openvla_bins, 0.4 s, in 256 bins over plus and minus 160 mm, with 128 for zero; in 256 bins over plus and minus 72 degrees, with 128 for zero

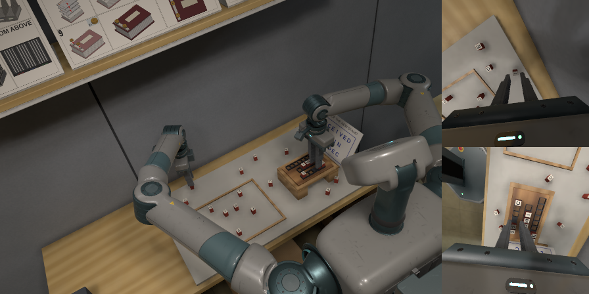R 351 56 1345, 17 70 69, -51 -54 67, 22. L -123 132 1466, 17 67 72, -11 -72 69, 28. Base. Camera 1968, -17 -71 -69

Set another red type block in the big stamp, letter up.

52 143 143 118 88 88 52 128 128 128 128 128 128 56 128 128 128
